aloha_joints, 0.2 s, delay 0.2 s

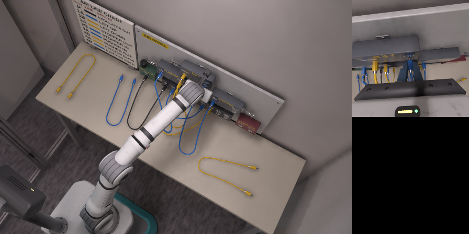R joints 15 18 62 10 66 -17, 692 -130 1174, 59 1 -81, 2 -100 0, 13. Torso joints 313. Base. Camera 12 -357 2536, 35 17 -92, 53 -85 4
[0.259, 0.318, 1.078, 0.182, 1.143, -0.303, 0.12, 0.313, 0.000, 0.000, 0.000]

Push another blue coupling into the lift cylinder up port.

[0.251, 0.354, 1.030, 0.178, 1.146, -0.294, 0.00, 0.313, 0.000, 0.000, 0.000]
